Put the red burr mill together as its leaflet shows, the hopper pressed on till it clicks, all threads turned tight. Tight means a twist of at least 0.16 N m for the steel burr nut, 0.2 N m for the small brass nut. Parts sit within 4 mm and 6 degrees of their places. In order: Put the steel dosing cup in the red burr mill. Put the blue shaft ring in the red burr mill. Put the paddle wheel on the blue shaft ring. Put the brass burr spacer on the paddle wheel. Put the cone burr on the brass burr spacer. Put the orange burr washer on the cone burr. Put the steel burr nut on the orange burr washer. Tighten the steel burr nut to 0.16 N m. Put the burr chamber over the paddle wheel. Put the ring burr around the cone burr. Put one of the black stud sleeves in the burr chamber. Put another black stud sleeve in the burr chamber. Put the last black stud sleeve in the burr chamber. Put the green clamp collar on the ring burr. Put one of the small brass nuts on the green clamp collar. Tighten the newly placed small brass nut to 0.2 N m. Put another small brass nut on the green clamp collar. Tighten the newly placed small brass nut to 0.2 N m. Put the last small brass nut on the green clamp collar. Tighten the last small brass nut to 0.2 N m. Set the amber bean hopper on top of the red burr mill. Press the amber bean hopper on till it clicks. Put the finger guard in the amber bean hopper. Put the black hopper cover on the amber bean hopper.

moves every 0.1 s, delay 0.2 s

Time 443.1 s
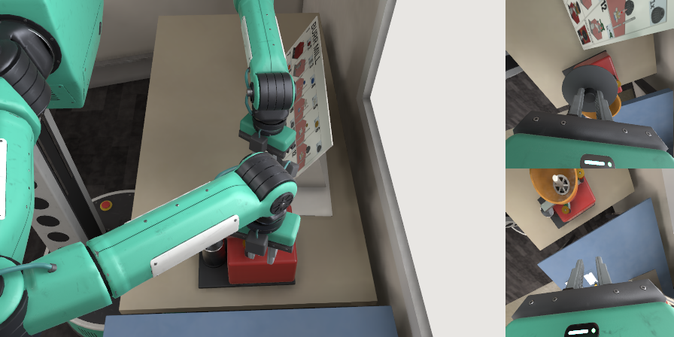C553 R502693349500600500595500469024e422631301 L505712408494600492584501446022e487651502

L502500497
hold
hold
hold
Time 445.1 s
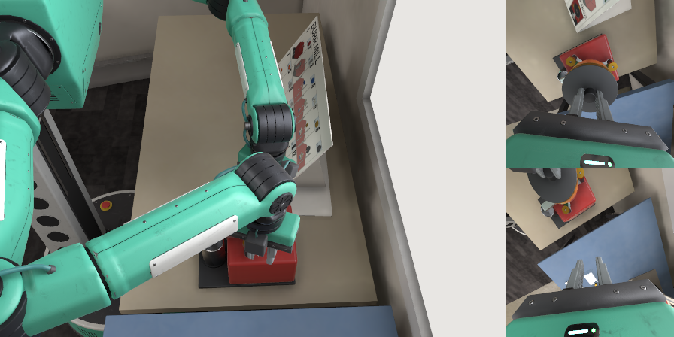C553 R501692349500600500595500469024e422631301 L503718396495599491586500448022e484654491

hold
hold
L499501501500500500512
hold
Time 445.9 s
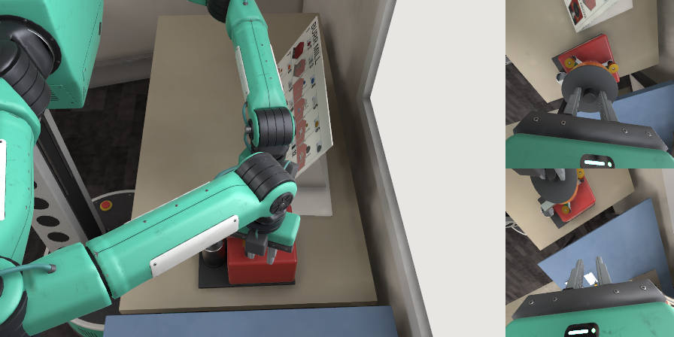C553 R501692349500600500595500469024e422631301 L503720396495599491586500448034e484655491

L504478510501500499500
L513482525502500499500
L521489539502500499500
L526494547503500498500
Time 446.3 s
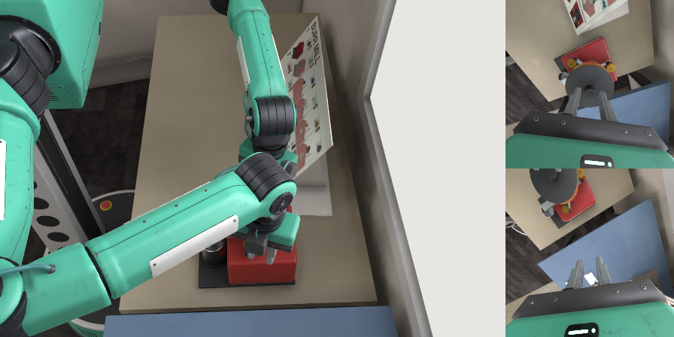C553 R501692349500600500595500469024e422631301 L506712401496600493586500448034e486650496

L527498550503500498500
L527500550503500498500
L524501545503500498500
L521501539503500498500
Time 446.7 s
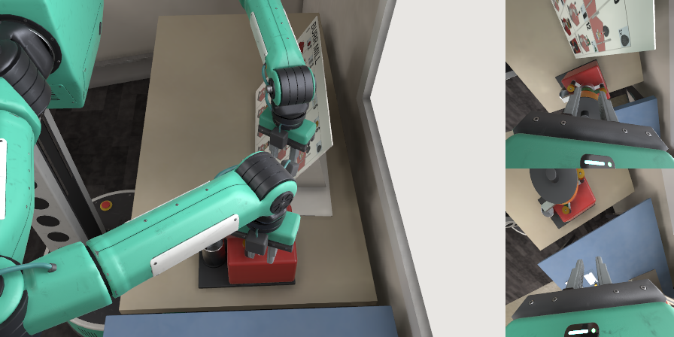C553 R501692349500600500595500469024e422631301 L518710422498600497586500448034e489647512

L514501527
L505501512501500500500
hold
hold
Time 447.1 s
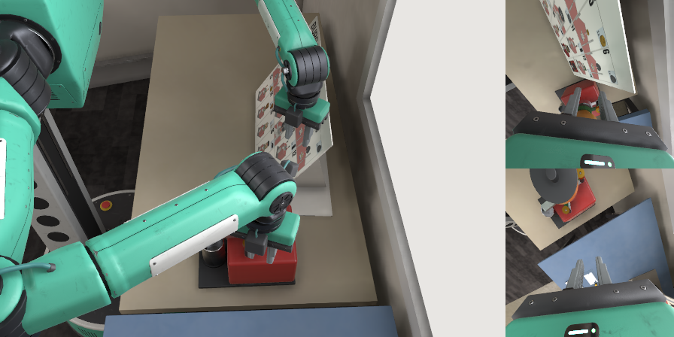C553 R501692349500600500595500469024e422631300 L524710433500600499586500448034e490646520

hold
hold
hold
hold
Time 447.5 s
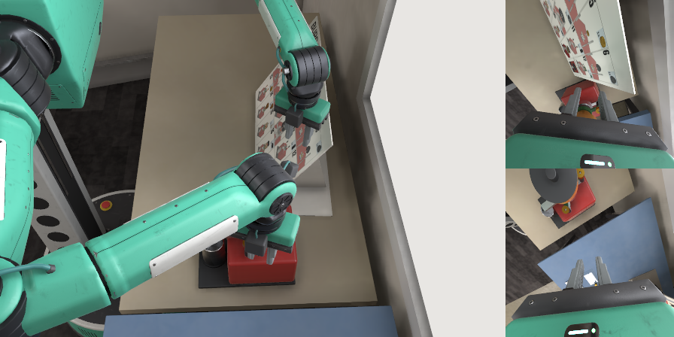C553 R501692349500600500595500469024e422631300 L524710433500600500586500448034e490646520

L499500501
hold
hold
hold
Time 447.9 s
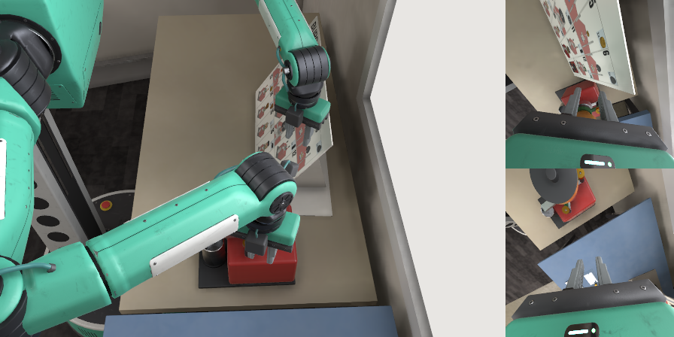C553 R501692349500600500595500469024e422631301 L524710433500600500586500448034e490646520

hold
hold
hold
hold
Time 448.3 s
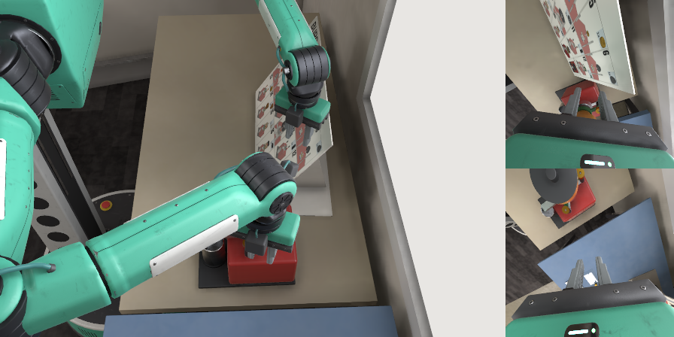C553 R501692349500600500595500469024e422631301 L524710433500600500586500448034e490646520

done
